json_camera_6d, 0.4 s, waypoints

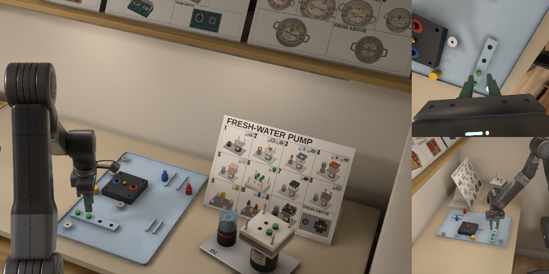R -353 203 1727, -3 83 56, 7 56 -83, 29. Base. Camera 1219, 4 -83 -56
{"arm": {"position": [-0.353, 0.203, 1.727], "rotation": [0.997, -0.011, 0.073, 0.067, 0.558, -0.827], "gripper": 0.029}, "base": [0.000, 0.000, 0.000]}

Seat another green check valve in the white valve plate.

{"arm": {"position": [-0.361, 0.212, 1.737], "rotation": [0.998, -0.005, 0.068, 0.059, 0.558, -0.827], "gripper": 0.029}, "base": [0.000, 0.000, 0.000]}
